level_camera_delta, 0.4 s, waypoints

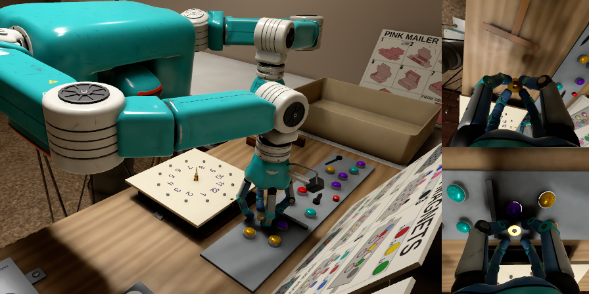R 103 401 519, -1 100 0, -100 -1 -7, 31, tips 0 -22 123, 22 0 123, 0 22 123, -22 0 123. L 121 326 743, 1 100 0, 91 -1 41, 21, tips 0 17 123, 17 0 123, 0 -18 123, -17 0 123. Base. Camera 419, 3 46 89, 100 -6 0

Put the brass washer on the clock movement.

R502500501500500500501t500500500i500500500m500500500r500500500 L500500500500500500485t500495498i493502498m499506497r507502497 B500500500
